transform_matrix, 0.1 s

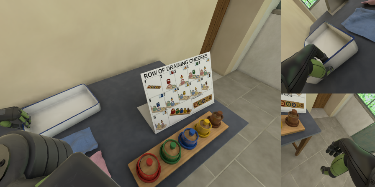R 466 -268 160, 0 1 -100, 100 8 1, 44, tips 15 17 124, 21 76 126, 4 76 126, -13 76 121, -28 79 109. L 48 690 38, 18 -8 -98, -90 40 -19, 0, tips 15 -38 124, 21 -52 126, 6 -50 124, -12 -48 122, -27 -50 109. Base. Head 35 44. Camera 87 48 580, 59 41 -70, 57 -82 0
right matrix: -0.078 0.997 0.005 0.466 0.997 0.078 0.010 -0.268 0.010 0.006 -1.000 0.160; gripper: 0.044; thumb: 0.015 0.017 0.124; index: 0.021 0.076 0.126; middle: 0.004 0.076 0.126; ring: -0.013 0.076 0.121; little: -0.028 0.079 0.109
left matrix: -0.404 -0.898 0.176 0.048 -0.915 0.396 -0.077 0.690 0.000 -0.192 -0.981 0.038; gripper: 0.000; thumb: 0.015 -0.038 0.124; index: 0.021 -0.052 0.126; middle: 0.006 -0.050 0.124; ring: -0.012 -0.048 0.122; little: -0.027 -0.050 0.109
base: 0.000 0.000 0.000
head: 0.610 0.769

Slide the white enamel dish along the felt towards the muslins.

right matrix: -0.078 0.997 0.004 0.466 0.997 0.078 0.011 -0.268 0.010 0.005 -1.000 0.160; gripper: 0.045; middle: 0.004 0.077 0.125
left matrix: -0.403 -0.899 0.173 0.019 -0.915 0.397 -0.071 0.703 -0.005 -0.187 -0.982 0.038; thumb: 0.015 -0.066 0.111; index: 0.019 -0.033 0.118; middle: 0.005 -0.039 0.117; ring: -0.012 -0.045 0.121
head: 0.608 0.769
